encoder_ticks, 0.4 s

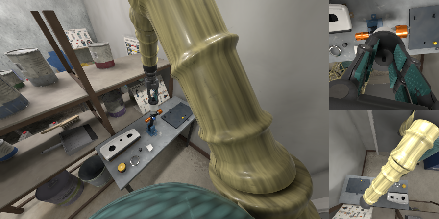R joints 142 -14 -6 98 20 -48 165, 767 -159 334, -3 0 -100, 8 -100 0, 29. Torso joints 761. Base. Head -19 42. Camera 129 -28 801, 70 -24 -67, -32 -95 0
3669,1889,1978,3165,2275,1501,3927,29,761,0,0,2048,1833,2524

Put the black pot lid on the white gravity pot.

3669,1889,1976,3164,2276,1499,3931,45,761,0,0,2048,1833,2524
